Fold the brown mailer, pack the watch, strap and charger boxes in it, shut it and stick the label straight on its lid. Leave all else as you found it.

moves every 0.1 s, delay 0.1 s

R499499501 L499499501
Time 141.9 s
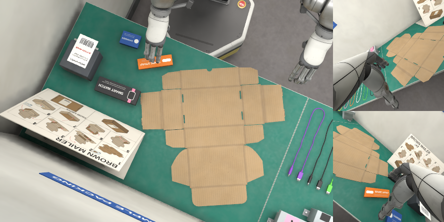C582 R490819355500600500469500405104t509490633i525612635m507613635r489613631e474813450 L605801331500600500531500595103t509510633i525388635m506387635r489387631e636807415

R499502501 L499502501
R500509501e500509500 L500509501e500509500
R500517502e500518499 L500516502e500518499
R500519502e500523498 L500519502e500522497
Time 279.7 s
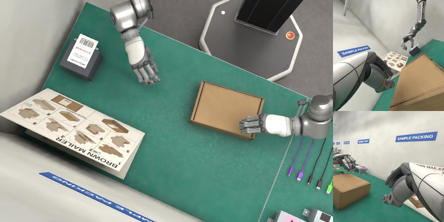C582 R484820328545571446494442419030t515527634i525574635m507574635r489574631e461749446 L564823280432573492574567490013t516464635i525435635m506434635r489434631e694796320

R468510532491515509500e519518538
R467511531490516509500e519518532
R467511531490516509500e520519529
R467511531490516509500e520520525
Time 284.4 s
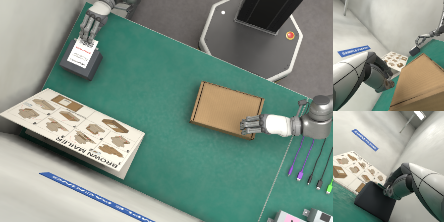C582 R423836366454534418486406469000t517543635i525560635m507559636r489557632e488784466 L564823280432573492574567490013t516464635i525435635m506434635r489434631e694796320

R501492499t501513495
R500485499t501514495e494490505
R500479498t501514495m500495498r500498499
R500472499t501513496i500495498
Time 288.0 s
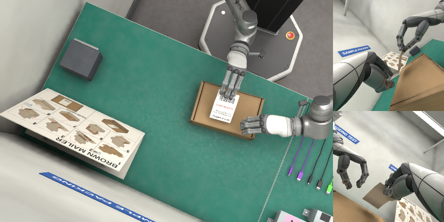C582 R549813306466537414489407465000t518544634i525557635m506557636r489554630e538819444 L564823280432573492574567490013t516464635i525435635m506434635r489434631e694796320

Rt498511496m500496498
R500499501t498511496
Rt498511496
R500500502t498511496
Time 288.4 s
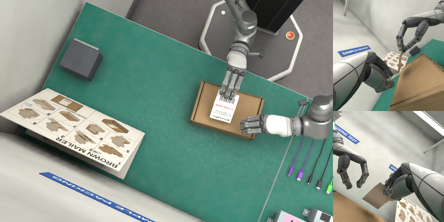C582 R549813306466537414489407465000t518544634i525556635m507556636r489554630e538819444 L564823280432573492574567490013t516464635i525435635m506434635r489434631e694796320

Rt498511496
R499500502t498511496
Rt498511496
Rt498511496
Rt497511496
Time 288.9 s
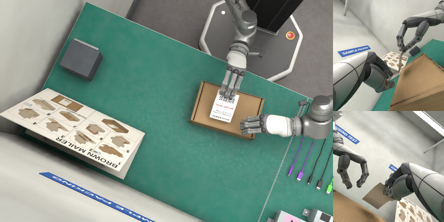C582 R548813307466537414489407465000t518544634i525556635m507556636r489554630e538819444 L564823280432573492574567490013t516464635i525435635m506434635r489434631e694796320

R500502501500500501500t497511496
R501508500501501502500t497511496
R501514501t497511496 L495499502
R501519502502501501500t497511496 L486500505
R501522504503501500500t497511496 L476501508
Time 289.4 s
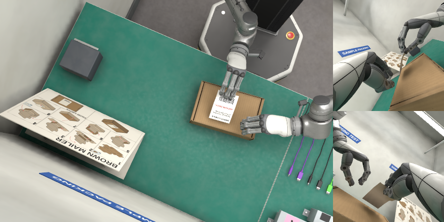C582 R549817306465537414490407464000t518544634i525556635m507556636r489554630e538819444 L564823280432573492574567490013t516464635i525435635m506434635r489434631e693796320

R502521506503500499500t497511496 L467501511
R502517508503500499500t497510496 L463501513
R502516508504500499500t497510496 L461502513
R502513507505500498500t497510496 L466504512
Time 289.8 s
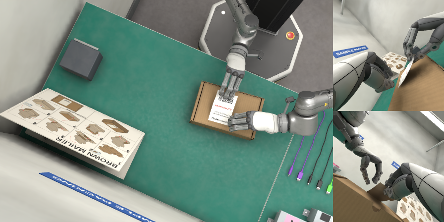C582 R549825308464541416489409460000t518544634i525556635m507556636r489554630e539819445 L552824284432573492574567490013t516464635i525435635m506434635r489434631e683800320

R501510505504500498500t497511496 L473507510
R501505503t497511496 L483510507
R501502502501500500500t497511496 L492512503e490504503
Rt497511496 L499512501
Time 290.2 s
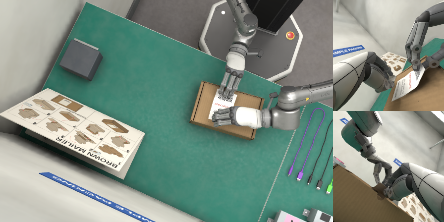C582 R550830310465546418487411456000t518544634i525556635m507556636r489554630e540819447 L540827288432573492574567490013t516464635i525435635m506434635r489434631e673804322

Rt497511496 L501512501
Rt497511496 L501510501
Rt497511496 Lt499506501
Rt497511496 L499501502t498510502
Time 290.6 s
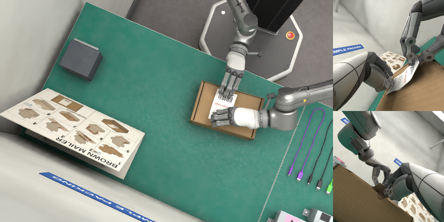C582 R550830310465546418488411455000t517544634i525556635m507556636r489554630e541819447 L540831288432573491573567490006t517457632i525435635m506434635r489434631e672804323

R499499500t497511496 L499494504t498512503
Rt496510496 L501492509t498513503
Rt496510497 L505494517t498511503
Rt496510497 L506501518t499508502
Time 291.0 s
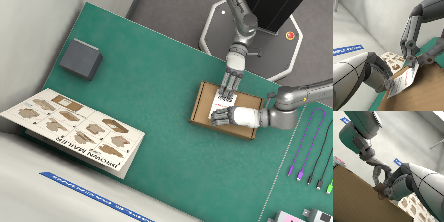C582 R550830310465546418488412455000t518544634i525556635m507556636r489554631e541819447 L540829289432573492574567490013t516464634i525435635m506434635r489434631e672805324

Rt496510497 L504510512
Rt496511496 L502513504
R500500500t496511496
Rt496511496 L499504502
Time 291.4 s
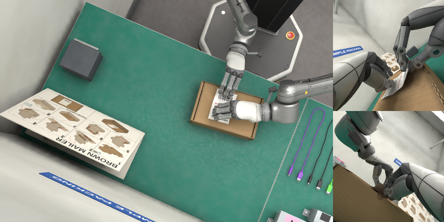C582 R550830310465546418488411455000t517544634i525556635m507556636r489554631e540819447 L542830293432573491573567490009t517460633i525435635m506434635r489434631e674807327

Rt496510496 L498496504t497515503
R500500500t496510496 L500493509t497516503
R499500499t496510496m500497499 L504495517t497514502
R499499498t496510497 L507503519t498511501
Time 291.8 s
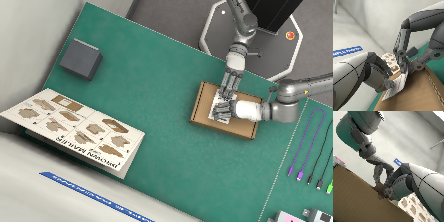C582 R550830310465546418488412455000t517544634i525556635m507556636r489554631e541819447 L542829294432573492574567490014t516465635i525435635m506434635r489434631e674808329

Rt496510497 L505515512t499508501
Rt496511496 L502519505t499507501
Rt496511496i499495498
R500499499t498506498i499497499m500499499r500498499 L498511503t497516504
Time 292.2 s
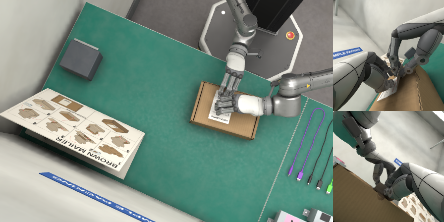C582 R550830310465546418488411455000t517543634i525556635m507556636r489556631e540819446 L544831298432573491573567490008t517459632i525435635m506434635r489434631e676809332

R500497499t500500501i500499500m500500499r500499500 Lt496520505
R500495498t500499500i500501500m500501500r500500499 Lt496522505
R500494497m500501500r500501500 Lt496524505
R500495498t500500499i500502500m500502500 Lt495526505
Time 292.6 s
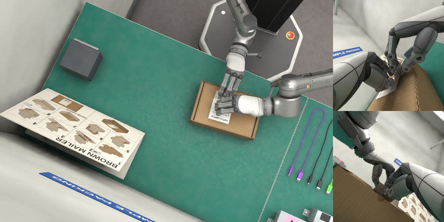C582 R550829309465546418488412455000t517541635i525556635m507557636r489557632e540819446 L544831298432573491573567490005t518456632i525435635m506434635r489434631e677809332

Rt500501499i500502500r500501500 Lt495527505
Rt500498499i500505500m500506500r500505500 Lt495529505
Rt499495499i500508500m500509500r500509500 Lt495530505
Rt499495499r500509500 Lt494532505
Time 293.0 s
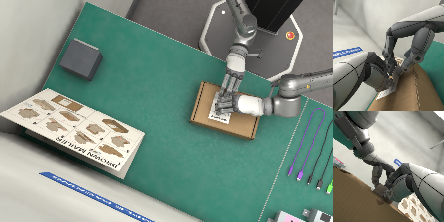C582 R550828308465546418488411455006t516537635i525559635m507560636r489559631e541819445 L544831298432573491573568490006t517457632i525435635m506434635r489434631e677809332

Rt499496499i500505501m499504500 Lt494532504
Rt500498499r500502500 Lt494533504
R499500501i500501500 L498514502t494534503
R500500502 L498517502t494535503
